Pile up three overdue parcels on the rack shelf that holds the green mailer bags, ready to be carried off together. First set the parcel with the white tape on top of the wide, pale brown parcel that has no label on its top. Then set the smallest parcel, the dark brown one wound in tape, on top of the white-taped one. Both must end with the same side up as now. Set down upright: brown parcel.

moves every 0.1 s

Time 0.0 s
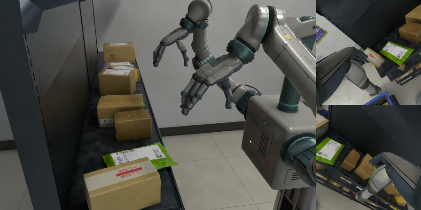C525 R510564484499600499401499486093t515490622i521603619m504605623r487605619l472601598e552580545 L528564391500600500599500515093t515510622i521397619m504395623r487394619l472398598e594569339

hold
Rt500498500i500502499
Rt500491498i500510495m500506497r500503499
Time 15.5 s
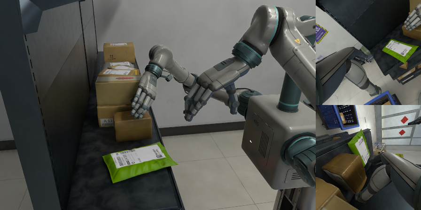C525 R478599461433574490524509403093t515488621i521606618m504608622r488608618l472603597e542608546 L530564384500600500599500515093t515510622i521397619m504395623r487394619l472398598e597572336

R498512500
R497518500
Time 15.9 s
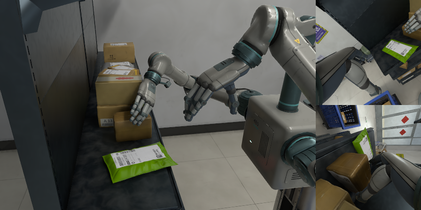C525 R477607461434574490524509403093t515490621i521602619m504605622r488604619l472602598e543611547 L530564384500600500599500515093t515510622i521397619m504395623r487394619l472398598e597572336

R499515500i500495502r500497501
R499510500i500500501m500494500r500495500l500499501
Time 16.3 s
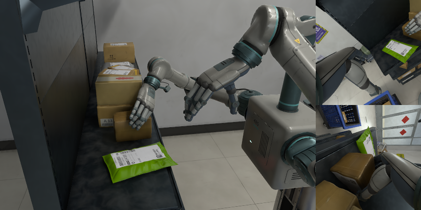C525 R476610461433574490524509403090t515494622i521601620m504598623r488598619l472600599e544613548 L530564384500600500599500515093t515510622i521397619m504395623r487394619l472398598e597572336

Rt500501500i500501500m500495500r500496500l500504498
Rm500495500r500495500
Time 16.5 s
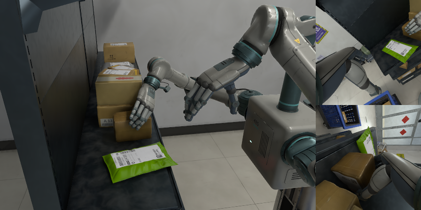C525 R476610462433574490524509403088t515495622i521601620m504595623r488596619l472602598e544613548 L530564384500600500599500515093t515510622i521397619m504395623r487394619l472398598e597572336

Ri500504499m500495500
Rm500495500r500495500
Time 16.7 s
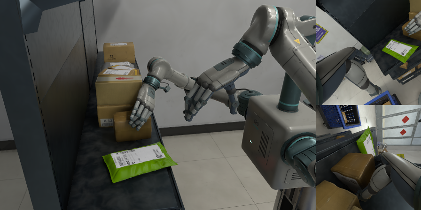C525 R476610461434574490524509403089t514494622i521603619m504592623r488593619l472604597e544613548 L530564384500600500599500515093t515510622i521397619m504395623r487394619l472398598e597572336

Rm500495500r500495500
Rm500495500r500495500
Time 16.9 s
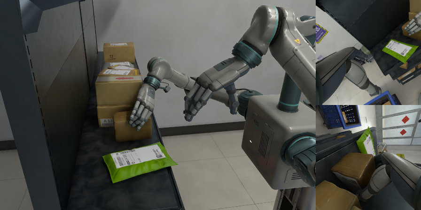C525 R476610461434574490524509403088t514494622i521604619m504590623r488591619l472604597e544613548 L530564384500600500599500515093t515510622i521397619m504395623r487394619l472398598e597572336

Rm500495500r500495500
Rt501506501i500497501m500499500r500502500l500498501
Rt501517502i500493502m500497500
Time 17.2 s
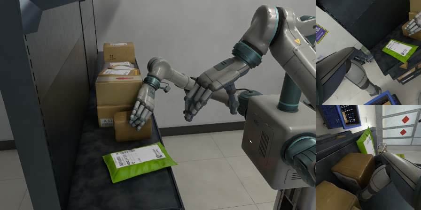C525 R476610461434574490524509403087t514494622i521603619m504589623r488588619l472604597e544613548 L530564384500600500599500515093t515510622i521397619m504395623r487394619l472398598e597572336

Rt501526501i500488503m500494500l500498501
Rt501527500m500491499l500501500
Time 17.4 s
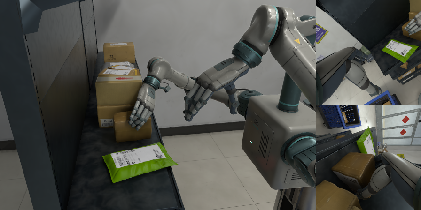C525 R476610461433574490524509403083t514497622i521600620m504590623r488591619l472602598e544613548 L530564384500600500599500515093t515510622i521397619m504395623r487394619l472398598e597572336

Rt502524500m500489499
Ri500495501m500488499
